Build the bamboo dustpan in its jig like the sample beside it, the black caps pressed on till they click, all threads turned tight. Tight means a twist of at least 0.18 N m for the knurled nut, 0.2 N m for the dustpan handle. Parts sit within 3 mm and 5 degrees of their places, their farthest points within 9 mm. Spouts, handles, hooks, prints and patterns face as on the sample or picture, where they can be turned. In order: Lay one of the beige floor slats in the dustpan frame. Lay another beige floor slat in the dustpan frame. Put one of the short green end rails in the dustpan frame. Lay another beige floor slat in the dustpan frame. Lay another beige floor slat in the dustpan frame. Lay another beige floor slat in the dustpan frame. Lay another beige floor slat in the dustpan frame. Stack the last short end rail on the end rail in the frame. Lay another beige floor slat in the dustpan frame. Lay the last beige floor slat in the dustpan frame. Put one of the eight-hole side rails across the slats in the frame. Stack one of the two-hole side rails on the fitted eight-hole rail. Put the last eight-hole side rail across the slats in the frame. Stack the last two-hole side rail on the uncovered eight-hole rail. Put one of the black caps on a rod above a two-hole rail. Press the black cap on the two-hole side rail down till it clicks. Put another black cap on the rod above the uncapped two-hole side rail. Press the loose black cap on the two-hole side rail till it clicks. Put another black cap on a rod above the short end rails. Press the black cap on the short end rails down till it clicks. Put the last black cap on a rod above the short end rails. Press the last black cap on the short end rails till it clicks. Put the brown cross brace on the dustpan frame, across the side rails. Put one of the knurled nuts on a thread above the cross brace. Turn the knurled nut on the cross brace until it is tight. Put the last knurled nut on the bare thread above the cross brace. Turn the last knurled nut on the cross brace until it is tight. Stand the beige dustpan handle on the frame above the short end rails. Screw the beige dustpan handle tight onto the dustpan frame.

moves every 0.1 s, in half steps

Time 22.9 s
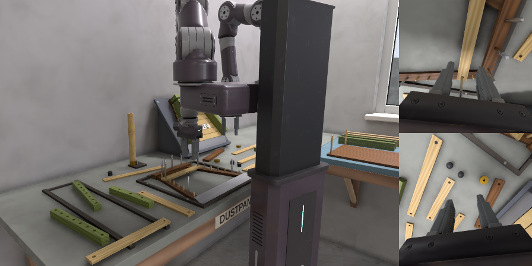C512 R533573551500600500400500498044e533446552 L490588514500600500424500565043e490461520

hold
hold
hold
B496499504
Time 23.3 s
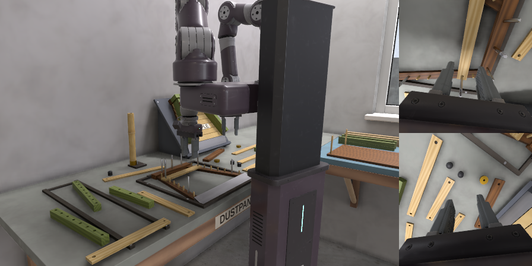C512 R533573552500600500400500498044e533446552 L490588514500600500424500565043e490460519

B486496514
B471491529
B457486543
B448482552
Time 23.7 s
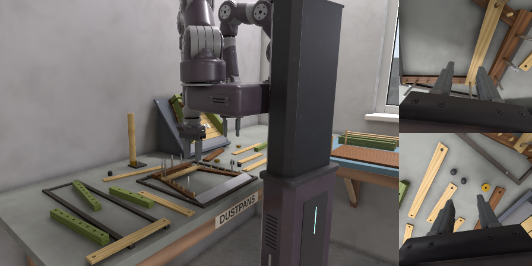C512 R535573544500600500400500491044e536446544 L495588504501600500420501560043e495460508

B444481555
B447482553
B455485545
B467489534
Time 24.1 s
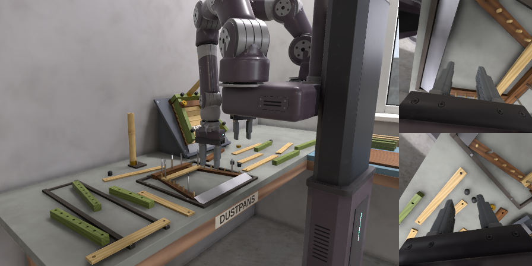C512 R544572528500600500403500476044e544446529 L511587482500600500412500547043e508460488

B482494519
hold
hold
hold
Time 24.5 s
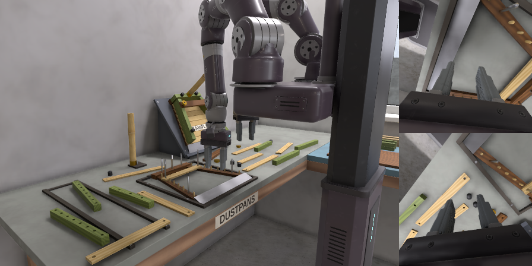C512 R545573526500600500404500473044e546446526 L513588478500600500410500544043e511460483

hold
hold
hold
hold
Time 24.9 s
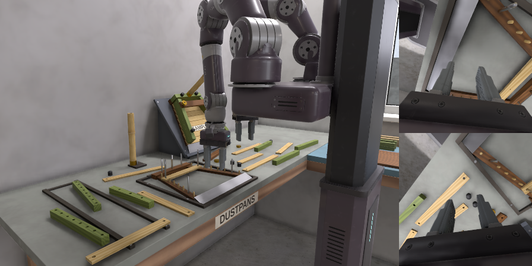C512 R545573525500600500404500473044e546446526 L513587478500600500410500544043e511460484

hold
hold
hold
R502500502500504500500 L495498495500496500489
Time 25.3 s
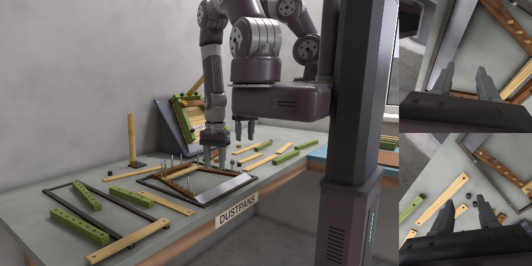C512 R545573526500600500404500473044e546446526 L513588479500600500410500544043e511460484

R506504509500510500500 L484498491500490500500
R506510519500520500500 L469498486500482500500
R507514527500530500500 L454500483500474502500
R509518535502536500500 L442500477500466502500
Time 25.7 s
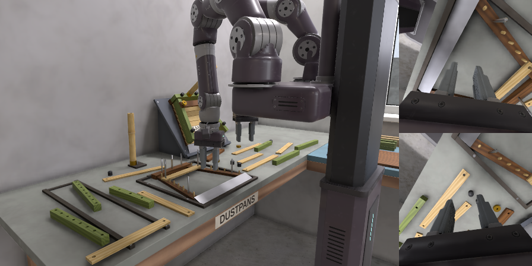C512 R546575529500600499401500486044e546448530 L507588476500600500406500533032e505460481

R512518538502538500500 L436498474500462500500
R512520538502540500500 L433498472500462500500
R512520538500540500500 L434498474500462502500
R512520538500540500500 L434498474500460502500
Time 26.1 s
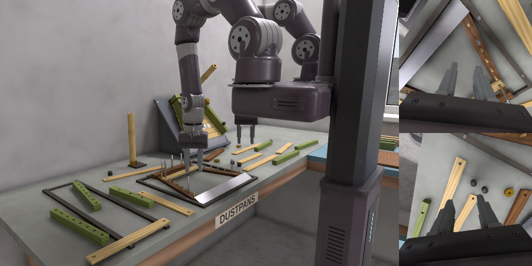C512 R548579538500600500401500514044e549452538 L493588471501600501400500507032e492460472

R510518539502540502500 L436498474498460502500
R510518539502540500500 L436498474498460500500
R512520538502540500500 L434498474500460500500
R512520538502540500500 L432498475500462502500
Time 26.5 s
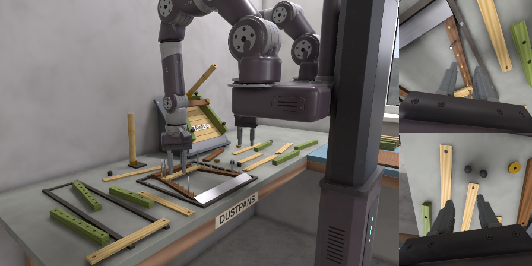C512 R550584547500600500409500542044e553457544 L480587466501600500402501478032e483460463

R511518536502538500500e509512516 L434498474500462502500e455502468
R509514533500532500500e513518524 L434498474500460500500e452502473
R507514525500526500500e510516520 L436500474500460500500
R505510517500518502500e507514517 L436500474500462500500
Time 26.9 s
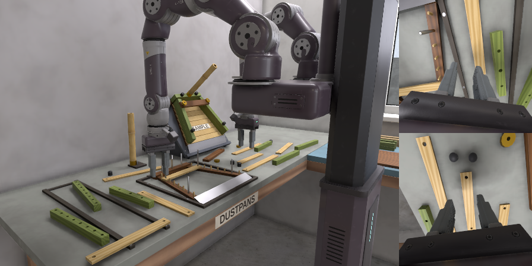C512 R552587554501600500422501562044e556461549 L466587460500600500412500452032e474460456

R506504509500512502500e506506509 L436498474500462500500
Re503502504 L436496474500462502500
R502500500 L440498473500464502500
L447498478500468500500
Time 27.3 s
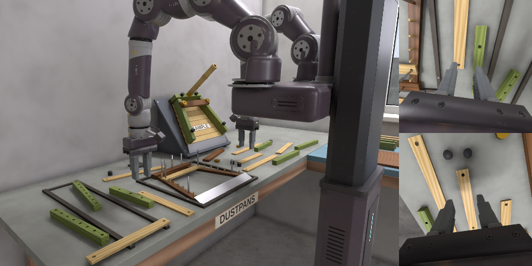C512 R553588555500600500425500567044e557461550 L452587455500600500428500430032e469462449

L458498482500474500500
L471498487498482500500
L484498493498490500500
L493498497
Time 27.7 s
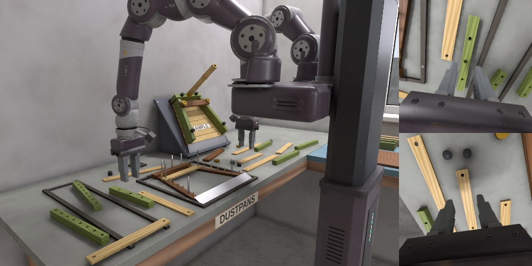C512 R552588555500600500425500566044e557461550 L445587452501600500439500421032e466463446

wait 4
R502498498
hold
hold
hold
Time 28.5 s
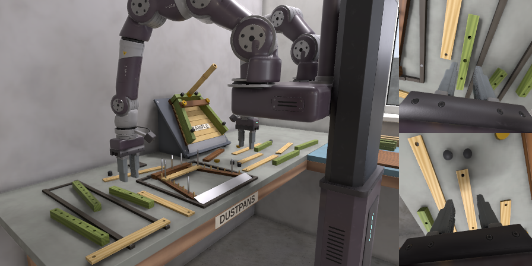C512 R553588555500600500425500566044e557461550 L445587452500600499439500421032e466463446

R505506503
R507518507
R511534512
R513548514
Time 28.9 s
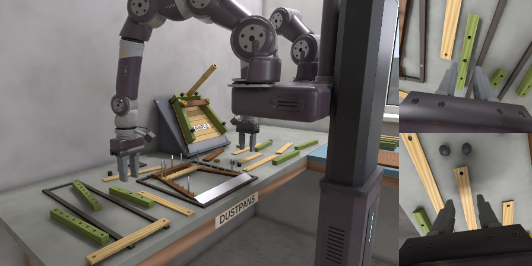C512 R554593557500600500425500566044e557465552 L445587452500600499439500421032e466463446

R510552510502500500500
R507548505
R504534499
R502522498
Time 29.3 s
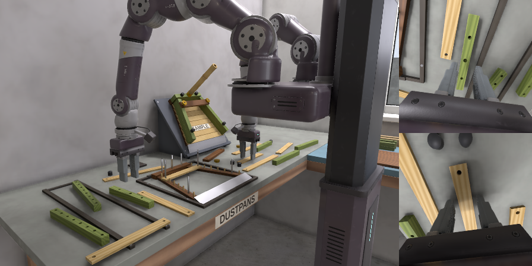C512 R555602558500600500425500567044e557475555 L445587452500600499439500421032e466463446

hold
hold
R502498500
hold
R502500500500500500460
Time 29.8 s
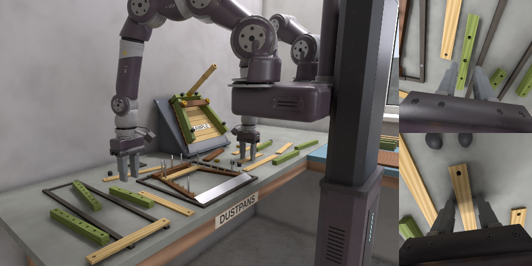C512 R555603558500600501425500566044e557476555 L445587452500600499439500421032e466463446

R502498498500500500460
R502498498500500500461
hold
R502498500
R502486500
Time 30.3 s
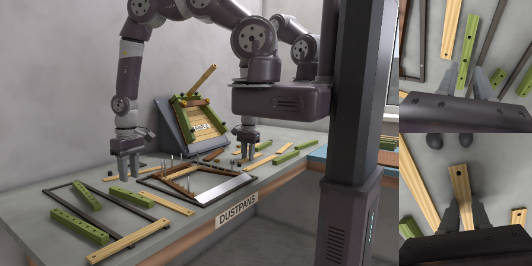C512 R555603558500600500425500566026e557476555 L445587452500600499439500421032e466463446

R500472498
R489452486
R476438470498500500500
R457442447e458444453 Le502502500
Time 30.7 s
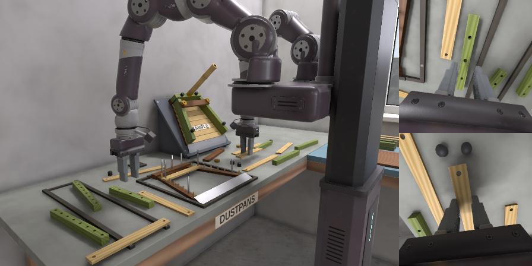C512 R552594555500600501425500566026e556468551 L445587452500600499439500421032e466463446

R441454428 L502498498
R429466420
R425474421
R424478423500498500500
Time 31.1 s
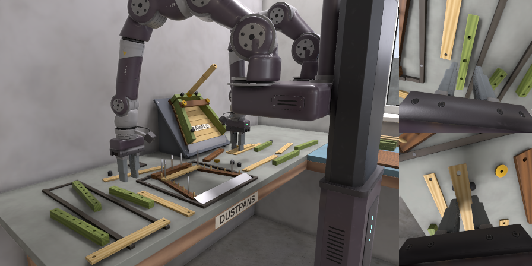C512 R538587540500600500425500567026e543460537 L445587452500600499439500421032e467463446

R422478426
R417476431e466486419 Le498500500
R410476438e474488422
R405474441
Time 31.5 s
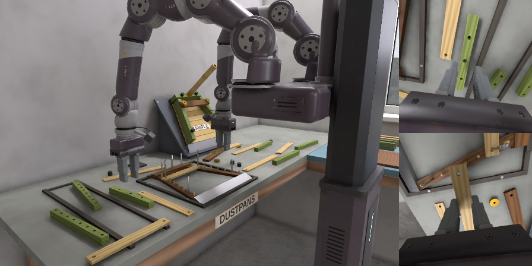C512 R521582525501600500425500566026e535457520 L445588452501600499439500421032e467464446

R403474444
R402476448
R399478453
R398478459498498502500
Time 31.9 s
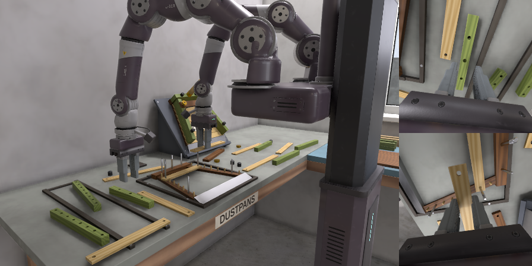C512 R501577514501600500425500566026e530457509 L445587452500600499439500421032e467463446

R397478463
R396484468
R398500471
R420536477
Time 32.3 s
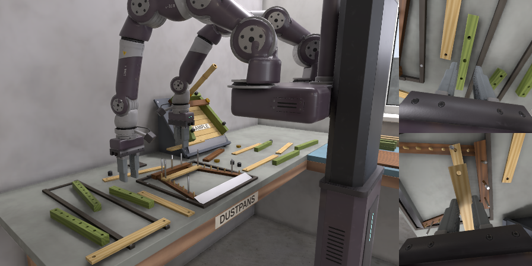C512 R479575507501600500424501565026e524464503 L445587452500600499439500421032e467463446

R448570486
R478582494
R496572499
R502550500
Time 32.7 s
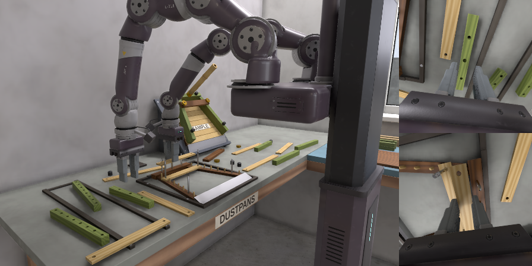C512 R472589505500600500424501565026e519481502 L445587452500600499439500421032e467463446

R504530501
R502514502
hold
hold
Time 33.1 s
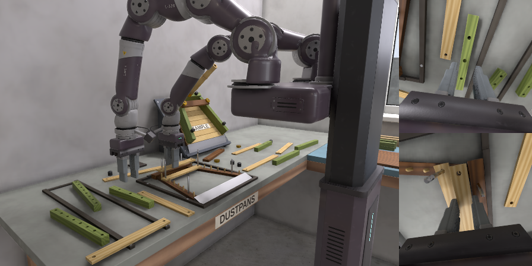C512 R472594505500600500424500565026e519485502 L445587452500600500439500421032e467463446

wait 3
R504498499
hold
R504496501
hold
hold
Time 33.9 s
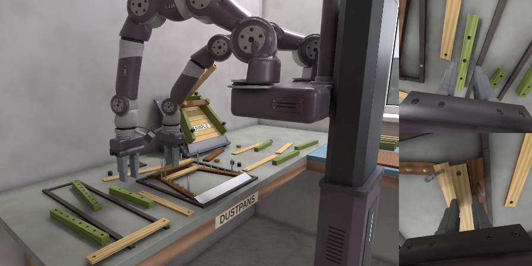C512 R472593505500600500424500565026e519484502 L445587452500600500439500421032e467463446

R504506499502500500500 L502506502500498500507
R502512500 L502516502
R502516500 L504534501
R502514502 L504548501
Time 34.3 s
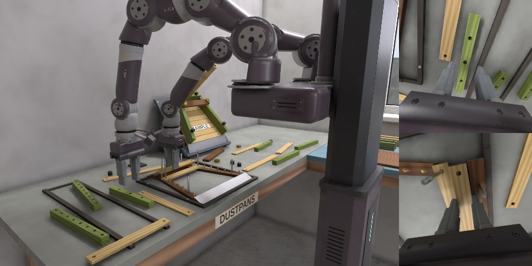C512 R472596505500600501424500565026e519487502 L445591452501600499440500420039e466467446

R504516501 L502552502
R502514502 L502546502
R502510500 L502532500500498502500
R502502500 L502518500
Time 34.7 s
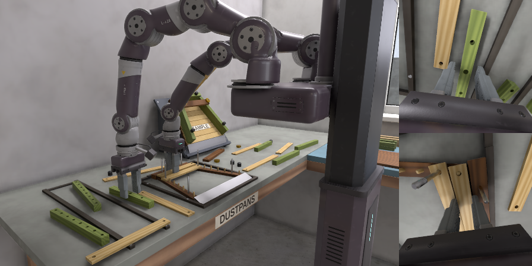C512 R472599506500600500424500565026e519490502 L445601453501600499440500420039e464476447

L502506500
hold
hold
R502498500500500500513 L502498500500500500460
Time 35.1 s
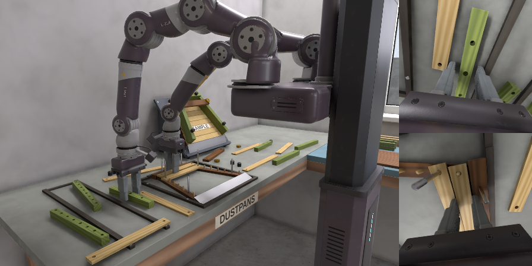C512 R472599505500600500424500565026e519490502 L445602452500600500440500420039e464477447

hold
hold
hold
R502496502500500500506 L502496502
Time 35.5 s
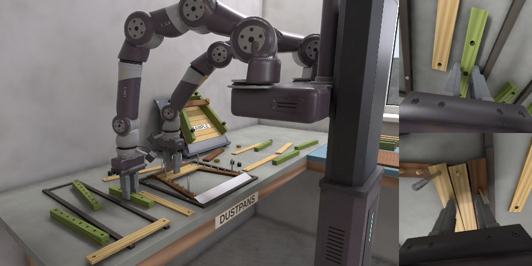C512 R472599505500600501424500565039e519490502 L445602452500600500441500420021e464477447

R502484502 L502484502
R504468501 L502470502
R506442501 L501444506500498502500
R511418504 L499422515500494502500
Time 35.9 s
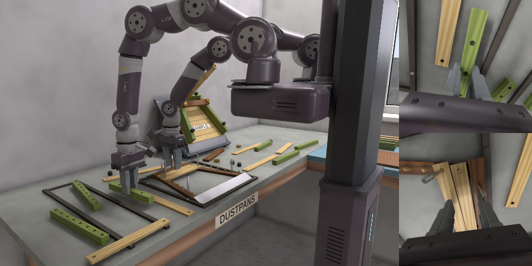C512 R472593506500600501424500565045e519484502 L445597453500600500441500419021e465472447

R530408518500498500500 L489418537502482500500
R554416536 L480430561502472498500
R580446551500498498500 L472452577500466500500
R594474561500498498500 L471472581500462500500
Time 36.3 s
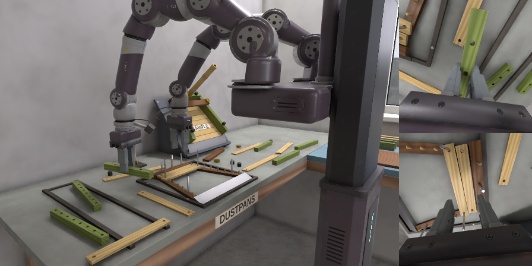C512 R482577512499600501423499564045e524465506 L441583464500600500456500410021e469462452

R600494564500496498500 L477486580502460500500
R600502564 L483488577502462500500
R600508562500496498500 L492488573500462500500
R600508564 L500488569500462502500
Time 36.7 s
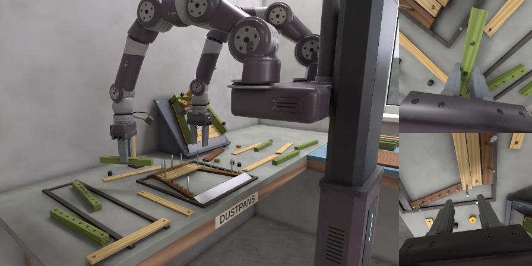C512 R501577525499600500422500562045e531457516 L436580480500600499483499402021e471465461

R603508565502496500500 L507490566502462502500
R602508563 L514490562502462500500
R600510564500496498500 L522488559502460500500
R600510564 L529488555500460500500
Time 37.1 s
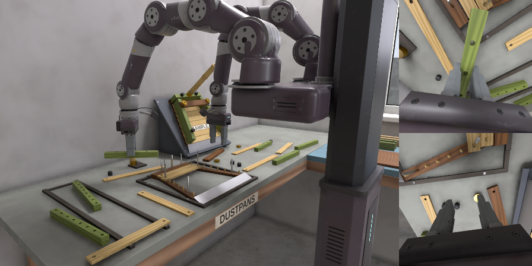C512 R519579537499600501421499561045e540455529 L438579491500600500507500400021e474466468

R600510564500498500500 L537488552500462500500
R600508564502496500500 L544490548500462500500
R600508564 L552488545502462500500
R598508562500496500500 L559488541502462500500
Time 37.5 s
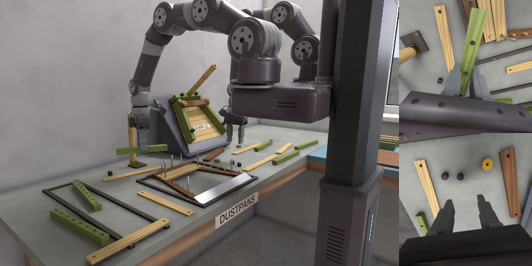C512 R541581553499600501419499558045e552456542 L447577503500600500538500407021e480464474

R598508562 L567488538500460500500
R598510564500498500500 L572490535500460500500
R597508566500496500500 L576494532500462498500
R596508564 L577500529502464498500
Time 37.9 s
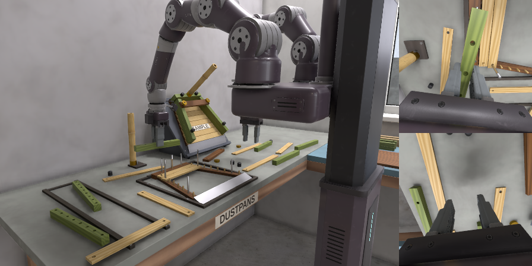C512 R561584566500600501418500557045e567457556 L461575511499600499562500422021e488461480

R597508566500496500500 L566512524502470500500
R597508566 L552524516500476500500
R596508564500498500500 L530528508500486498500
R596508562500496500500 L513524502
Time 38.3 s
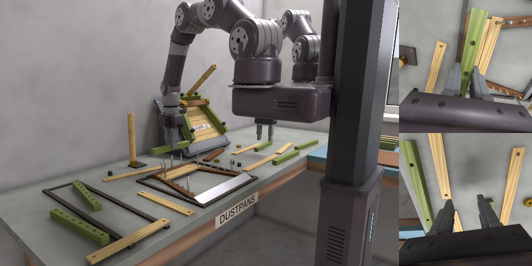C512 R581586580499600500416499555045e585460564 L472579516500600499575500434021e494463485

R598508562
R593508559502498500500 L499502496
R582508551502498498500
R567506542502498498500
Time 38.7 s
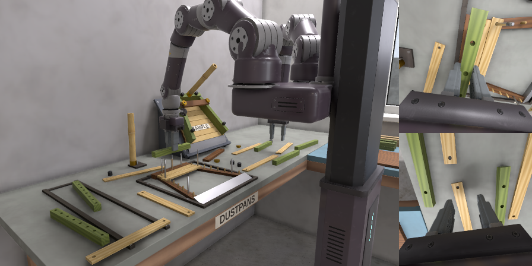C512 R599587592499600500415499553045e600465568 L472581516500600500575500434021e493464485

R549502529
R530500516502498500500
R514500507
hold
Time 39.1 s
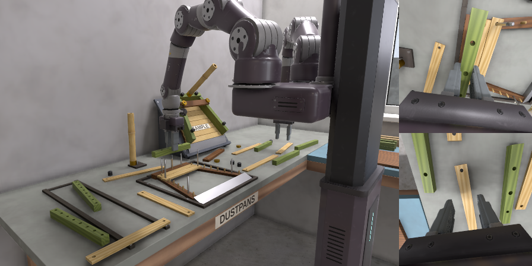C512 R606588597499600501414499552045e604467568 L472581516500600499575499434021e493464485

L500498498
hold
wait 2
R499496496 L499498496
R497496495
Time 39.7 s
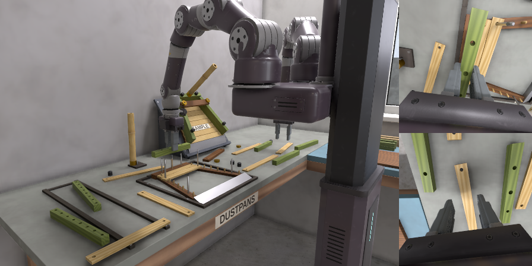C512 R606588597500600501415499552045e604467568 L472581516500600499575499434021e493464485

L499498496
hold
hold
R502506502 L500504498500498500500
R505516507 L498512498
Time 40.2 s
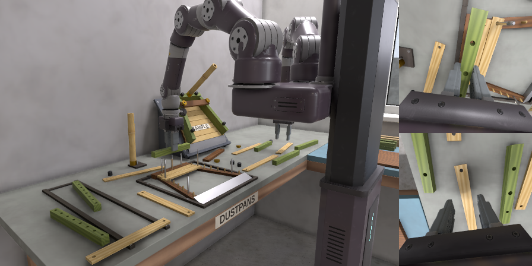C512 R606589597500600501415499552045e604467568 L472582516500600499575499434021e493465485

R511534512500502498500 L498516498
R511548516 L500518498
R508552511 L502528498
R503546504 L500540498
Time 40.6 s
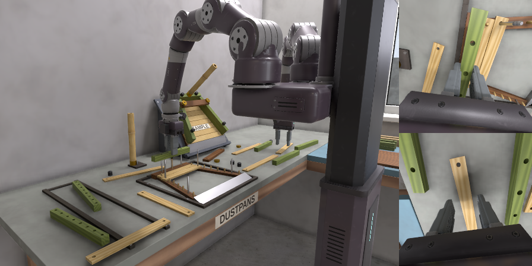C512 R608598600500600500415500553045e605477571 L472586516500600499575499434021e492469486

R502534498 L500548498
R499520496 L500550498
R500508498 L502540498
L502524498
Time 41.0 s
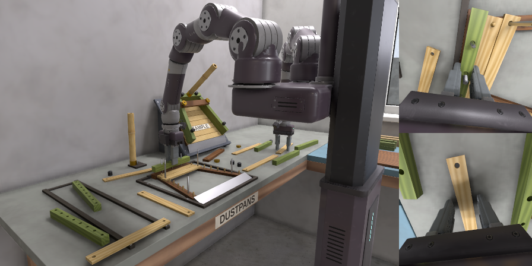C512 R608603600500600500415500553045e605482571 L472596516500600499575499434021e491478487

L500510498
hold
hold
hold
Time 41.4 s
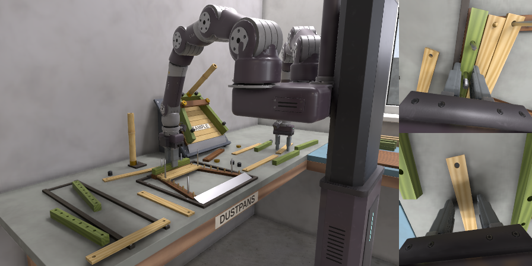C512 R608603600500600500415500553045e605482571 L472598516500600499575499434021e491480487

R500496498500500500460 L500498498500500502512
R502496498500500500460
R502498498500500500469
hold
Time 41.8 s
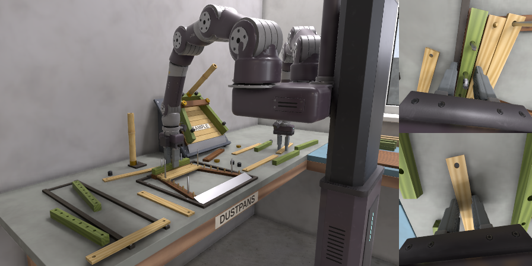C512 R608603600500600500415500553026e605482571 L472598516499600499575500434033e492479487

R500490498 L501492496
R500478498 L501482496
R492462489 L497464496500500500511
R476448472500502500500 L491444494
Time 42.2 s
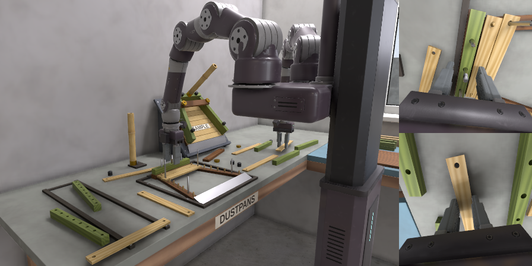C512 R607598599500600501415500553026e605478571 L471593516499600500575500434044e492476487

R456446454 L473434485502502500500
R436460433500502500500 L445440470
R423476421498502500500 L423452460500506500500
R420488418498504500500 L414460456500510500500
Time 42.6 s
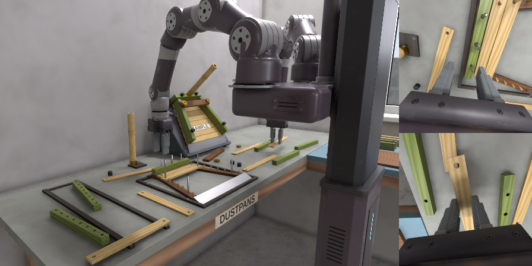C512 R594591586501600501416500554026e596467568 L459582510499600501573501432044e487467481

R420494418 L412464458500514500500
R420494416500504502500 L416466460498518500500
R420494416 L425470462498518500500
R422496416500504500500 L438474467500516500500
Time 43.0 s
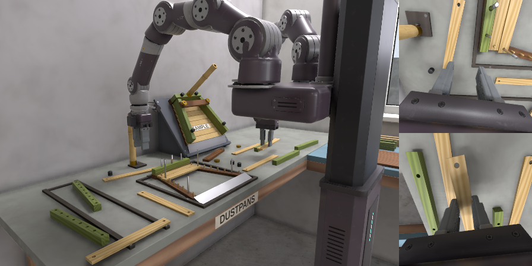C512 R577590569500600501417500556026e582464563 L443575502500600500565500424044e479465473

R422496416 L455480476500512500500
R420494418498502500500 L471486485500508502500
R420494418498502500500 L486494491
R421496420500504502500 L495496495
